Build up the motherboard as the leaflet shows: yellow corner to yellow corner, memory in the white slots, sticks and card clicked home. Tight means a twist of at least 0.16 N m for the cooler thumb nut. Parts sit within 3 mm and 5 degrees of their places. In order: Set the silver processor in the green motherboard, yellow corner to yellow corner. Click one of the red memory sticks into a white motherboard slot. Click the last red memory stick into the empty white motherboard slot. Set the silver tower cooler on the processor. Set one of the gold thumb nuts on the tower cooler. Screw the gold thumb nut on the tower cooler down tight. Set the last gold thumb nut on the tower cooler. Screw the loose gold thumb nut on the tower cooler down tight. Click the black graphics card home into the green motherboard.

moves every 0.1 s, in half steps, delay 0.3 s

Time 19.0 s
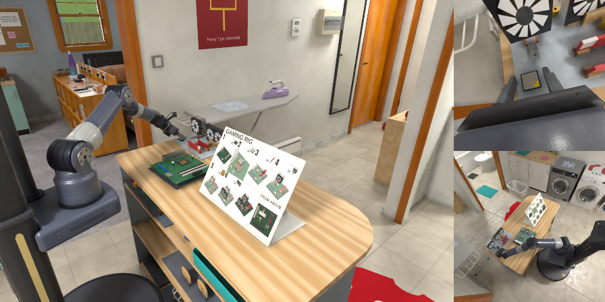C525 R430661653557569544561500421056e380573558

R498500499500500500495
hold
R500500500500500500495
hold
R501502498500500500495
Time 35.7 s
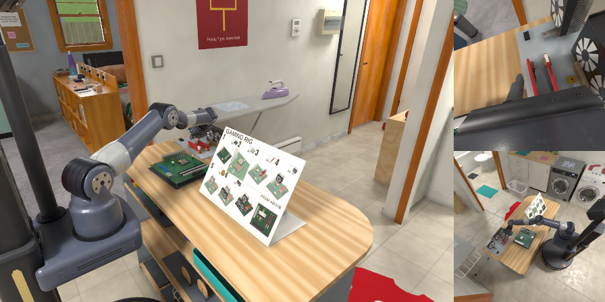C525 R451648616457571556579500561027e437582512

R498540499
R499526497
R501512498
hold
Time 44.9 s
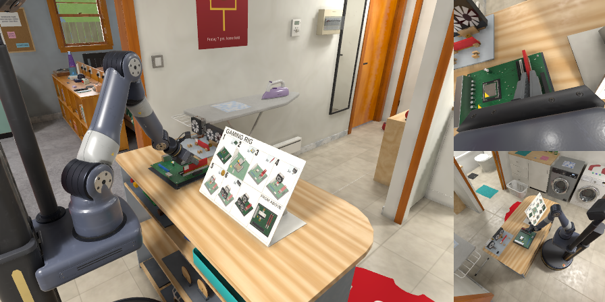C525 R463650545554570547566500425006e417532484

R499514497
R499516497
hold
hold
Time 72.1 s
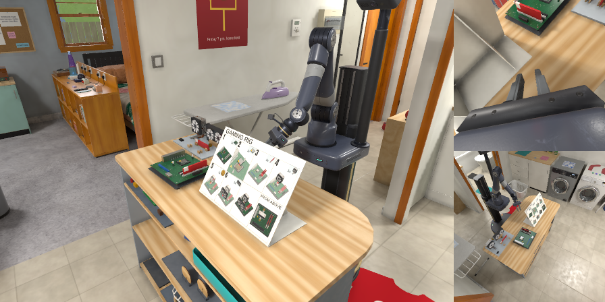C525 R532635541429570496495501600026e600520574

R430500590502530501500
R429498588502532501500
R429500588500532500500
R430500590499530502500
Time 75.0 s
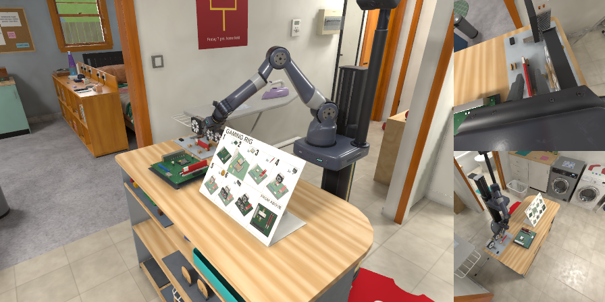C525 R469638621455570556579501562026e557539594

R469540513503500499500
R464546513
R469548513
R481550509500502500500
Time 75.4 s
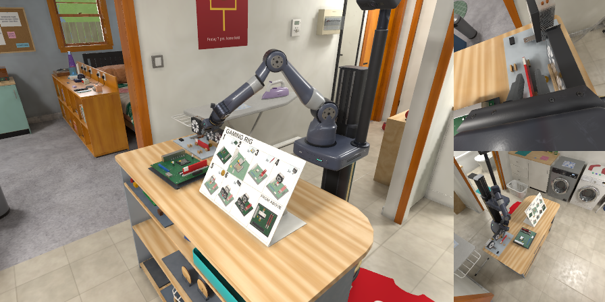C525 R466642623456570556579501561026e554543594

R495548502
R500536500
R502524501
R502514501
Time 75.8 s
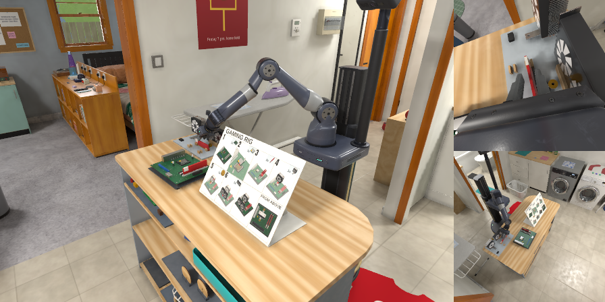C525 R459653625457570558580499560026e546552595

hold
hold
hold
R500500500500500500474
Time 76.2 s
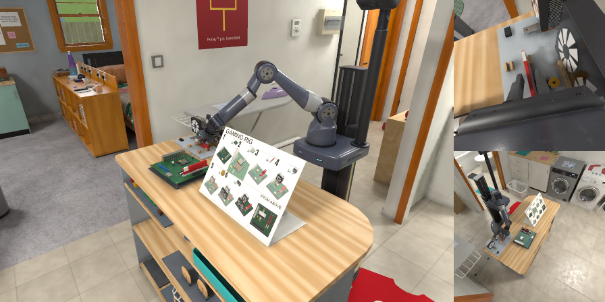C525 R459658625457570557580500560026e544556595

hold
hold
hold
hold
hold
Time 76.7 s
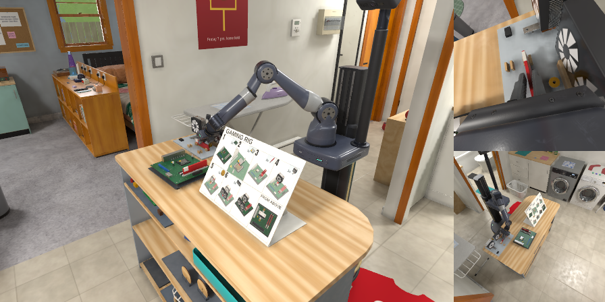C525 R459658625457570557580500560011e544556595

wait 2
R500488500
R501472498499498502500
R498448488500490504500
R496434477501482509500
R493444458501472509500
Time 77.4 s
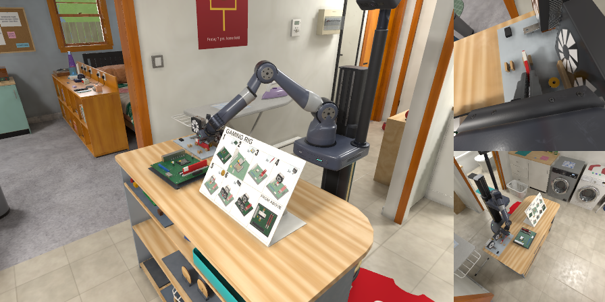C525 R459657625457570558580499561006e544555595

R493466443502466505500
R494484437501464503500
R494494437502462501500
R492500441502462501500
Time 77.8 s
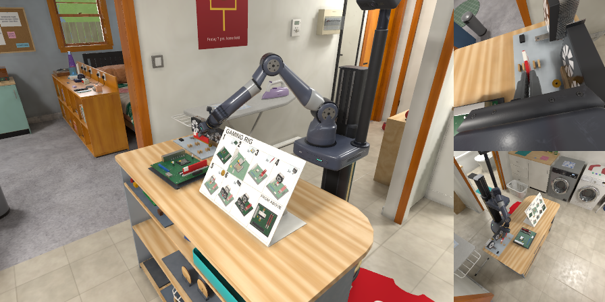C525 R459646621448567553573503568006e551546594

R494500441499462502500
R496500442500462500500
R496500442500462500500
R496500442498464499500
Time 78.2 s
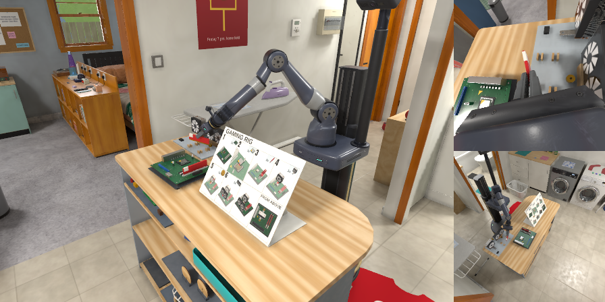C525 R457642606433566535549502587006e555542592

R496500442498462499500
R496500442500462500500
R498500443500462500500
R498500443498462499500
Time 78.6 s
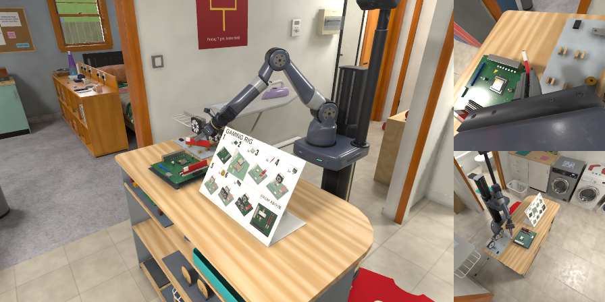C525 R456642594426566515522502597006e556541592

R498498443498464499500
R498500441500462500500
R499500439501462498500
R499500439501462498500
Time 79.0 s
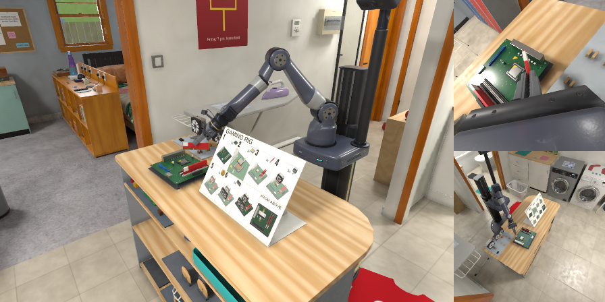C525 R455642582425566496497502600006e557541592

R499498439503462499500
R499500435503462499500
R499502433503464499500
R499506433503466499500
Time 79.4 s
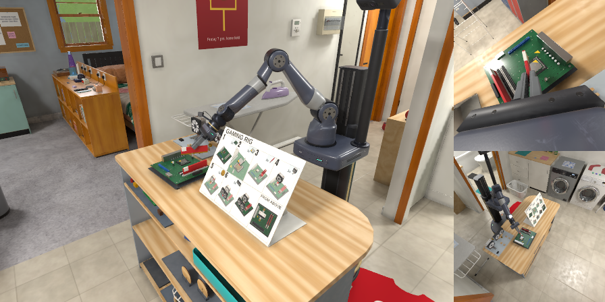C525 R455642568431567474466502594006e555542591

R501512440504470500500
R501522461503480499500
R502526484502490496500
R502518496
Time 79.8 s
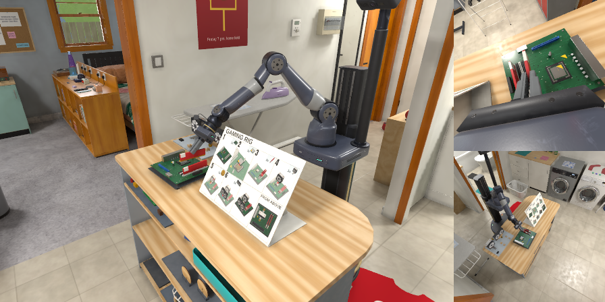C525 R454642553441569458442500581006e552546588

R503506499500498500500
R500502500
hold
hold
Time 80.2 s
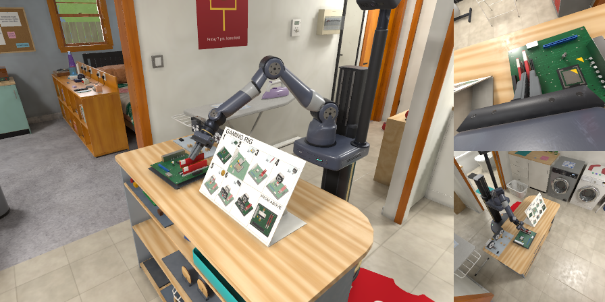C525 R455646548447571454434500575006e550549586

hold
R501504498
R502508496
R502514496499502502500
R501518498
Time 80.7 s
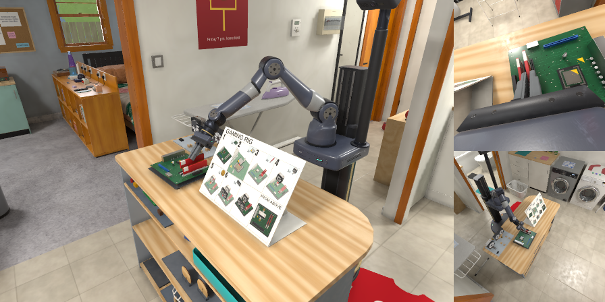C525 R454647548447571453434500575006e549550587

R501516498
R500512500
R500508500
R502508501
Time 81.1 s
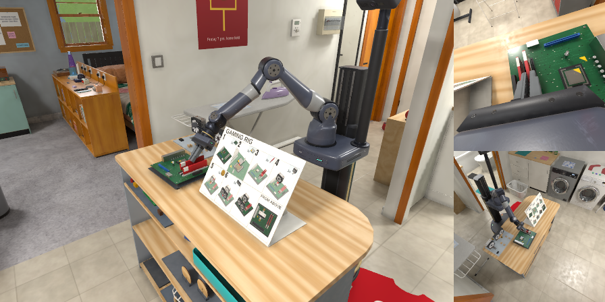C525 R455649547446570453434500575006e549551586

R502510501
R500510500
R500510500
R500508500
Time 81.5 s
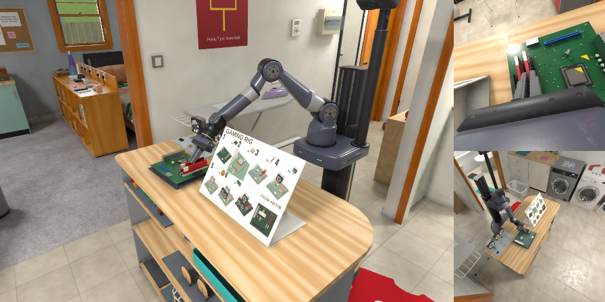C525 R455651547446570453434500575006e548552586

hold
hold
R500512500
R500516500
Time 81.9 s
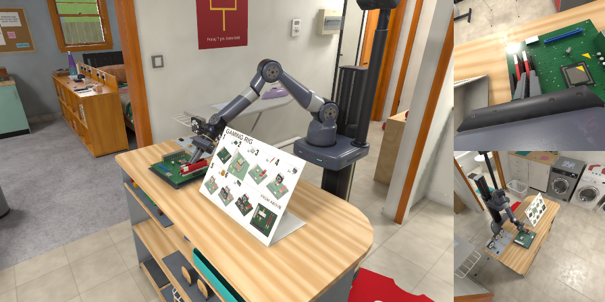C525 R455652547446570453434499575006e547553585

R500520500
R500524500
hold
hold
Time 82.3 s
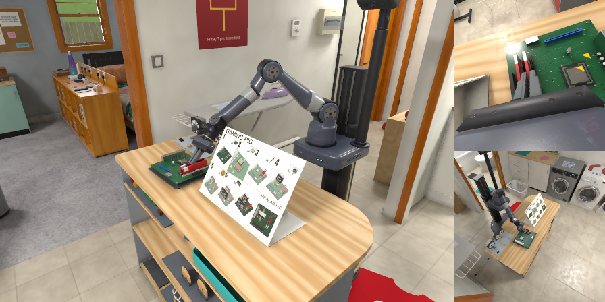C525 R455652547446570453434500575006e547553586

R500514500
R500506500
R500500500
R500494500
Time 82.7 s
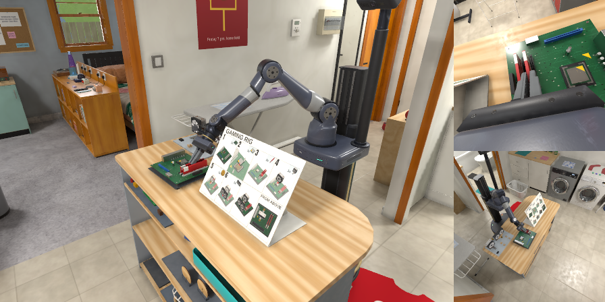C525 R455653547446570453434499575006e547553586

R500492500
hold
hold
R499492502500500500510
R499492502500500500506
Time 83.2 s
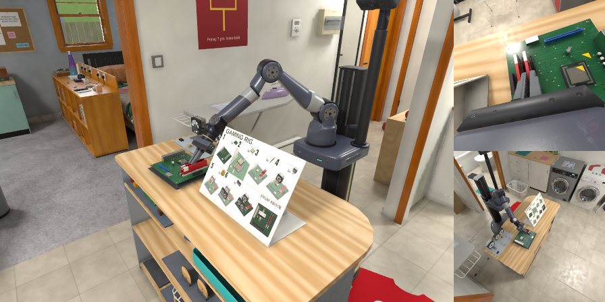C525 R455653547446570453434500575006e547553586

hold
hold
hold
hold
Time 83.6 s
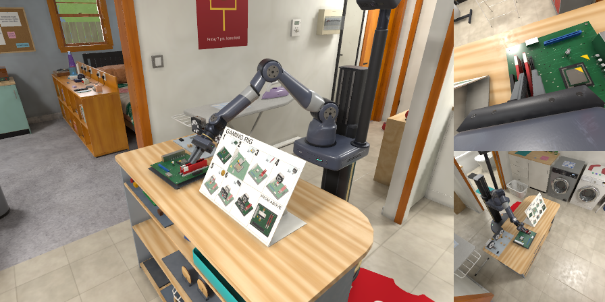C525 R454651547446570453434499575015e548552586

R500492500
R502480501
R502476501
R502478501
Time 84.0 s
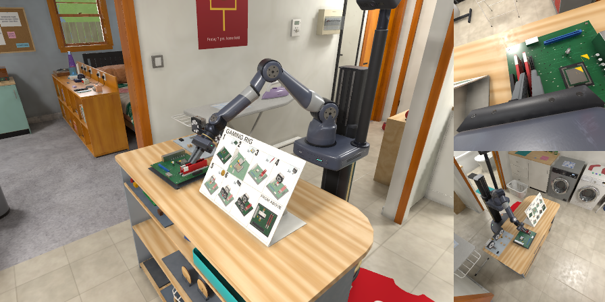C525 R454651547446570453434500575012e548552586

hold
hold
R500502500
hold
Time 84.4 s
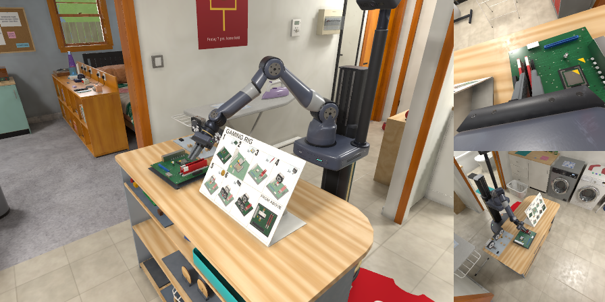C525 R454647547446570453434500575012e550550586

hold
R501498513500504500540
R500494532499510502540
R496488557498518504540
R493484579498526506540
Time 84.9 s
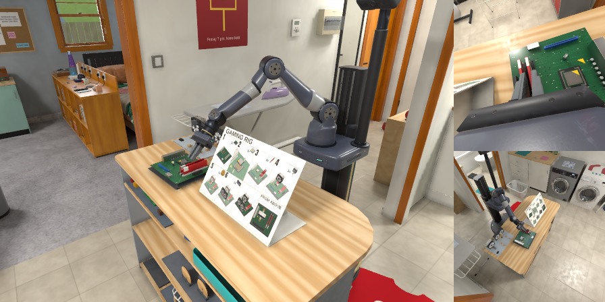C525 R454646547446570453435500576012e550549586

R494480593500532506540
R495482595501536507500
R494482593501538507500
R496482589502538505500
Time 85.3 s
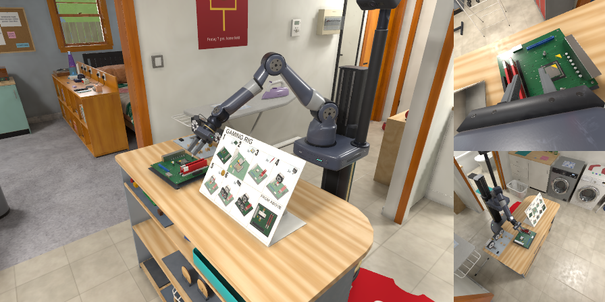C525 R453643558439568460445499583041e552546590

R497484587504536506500
R496484585505536504500
R497486585505538504500
R497482581506538502500
